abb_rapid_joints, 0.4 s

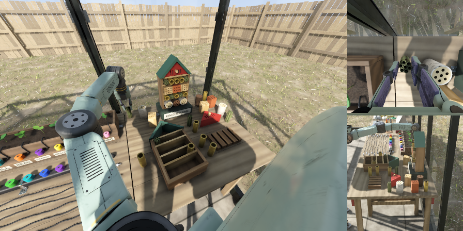R joints -10 100 91 49 85 88 -24, 918 -175 97, 14 -4 -99, -26 -97 0, 30. Torso joints 583. Base. Camera 225 -50 562, 61 -45 -65, -59 -80 0
MoveAbsJ [-10.5,99.7,91.2,48.7,85.2,87.8,-23.5], vmax, fine, tool0;
g_MoveTo 30.2;
Set_torso [583.5];
Set_base [0.0,0.0,0.0];

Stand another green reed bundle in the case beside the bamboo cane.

MoveAbsJ [-9.7,105.1,88.9,46.9,82.8,93.2,-22.6], vmax, fine, tool0;
g_MoveTo 25.6;
Set_base [-0.1,0.0,0.0];
